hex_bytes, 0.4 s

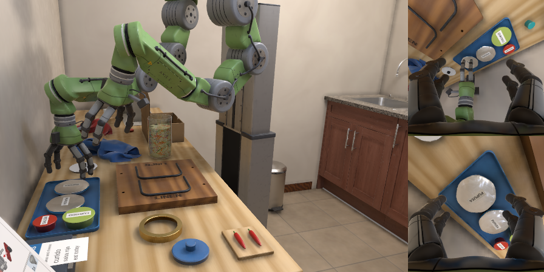R -415 389 922, 0 100 0, 95 0 -32, 109, tips 18 -62 147, 18 62 147, -18 62 147, -18 -62 147. L -254 228 815, -32 94 14, -39 1 -92, 111, tips 18 64 147, 18 -63 147, -18 -63 147, -18 63 147. Base. Camera 460, 1 28 96, 100 -2 0

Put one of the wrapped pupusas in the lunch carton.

8007FD82A8008008002378008008008008008008008008008008008008037FD7FD8008008001E3800800800800800800800800800800800800800800800
